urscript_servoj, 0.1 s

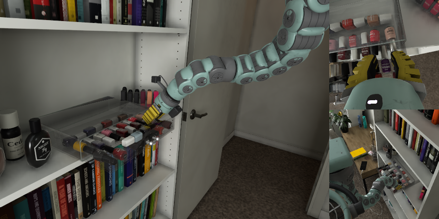R joints -40 -2 22 24 16 -21 50, 629 78 50, 62 3 -79, 4 -100 -1, 32. Torso joints 975. Camera 195 682 348, 51 -79 -34, -83 -55 6
servoj([-0.7040, -0.0305, 0.3813, 0.4194, 0.2768, -0.3587, 0.8726])
rq_move(162)
set_torso([0.975])

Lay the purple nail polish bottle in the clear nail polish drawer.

servoj([-0.7024, -0.0308, 0.3823, 0.4198, 0.2785, -0.3591, 0.8717])
rq_move(167)
